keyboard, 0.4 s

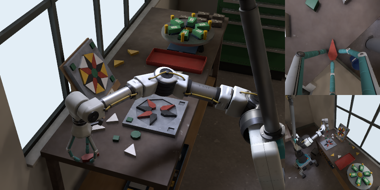R -251 1158 1070, 0 100 0, -10 0 -99, 50, tips 0 -31 199, 27 16 200, -28 16 199. Base. Camera 1974, -1 61 79, 100 1 0

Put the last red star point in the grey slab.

> x8 thumb 0 4 0 index -5 -3 -1 middle 4 -2 0
